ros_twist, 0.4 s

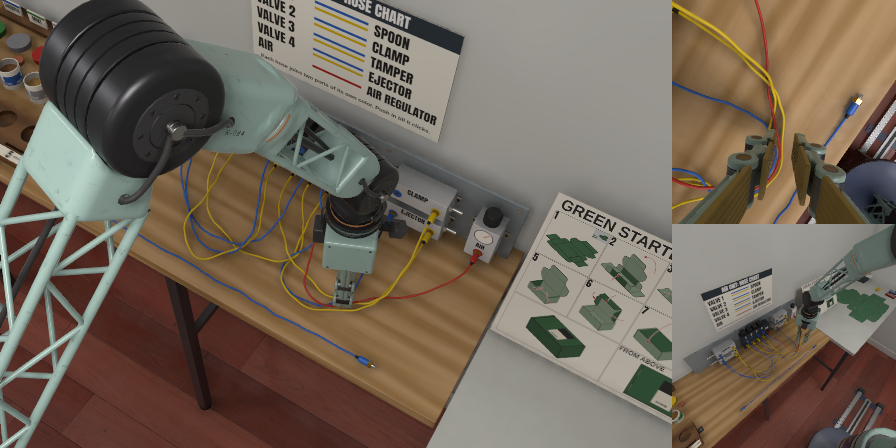R 674 -272 935, 1 1 -100, -95 -31 -2, 22. Base. Camera 33 -484 2098, 54 20 -82, 42 -91 5

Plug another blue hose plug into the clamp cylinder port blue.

twist: {linear: {x: -0.142, y: -0.133, z: -0.054}, angular: {x: 0.01, y: 0.01, z: -0.80}}
gripper: {position: 0.022}
cmd_vel: {linear: {x: 0.000, y: 0.000}, angular: {z: 0.000}}
